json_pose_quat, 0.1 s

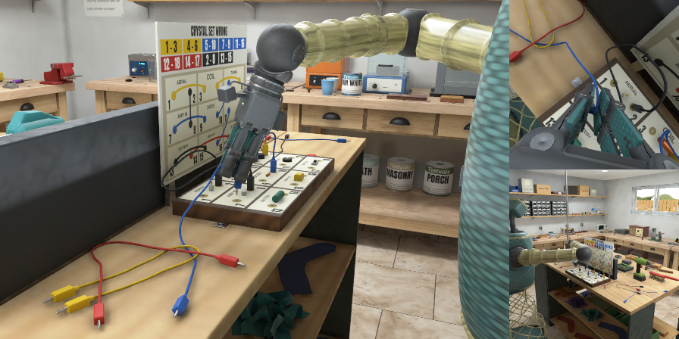R 599 10 973, 23 28 -93, 78 -63 0, 11. Base. Camera 52 684 1219, 57 -77 -27, -80 -60 2
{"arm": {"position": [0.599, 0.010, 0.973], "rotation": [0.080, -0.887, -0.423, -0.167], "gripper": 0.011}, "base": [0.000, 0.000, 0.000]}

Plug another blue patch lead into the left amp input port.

{"arm": {"position": [0.601, 0.014, 0.969], "rotation": [0.063, -0.892, -0.426, -0.140], "gripper": 0.002}}
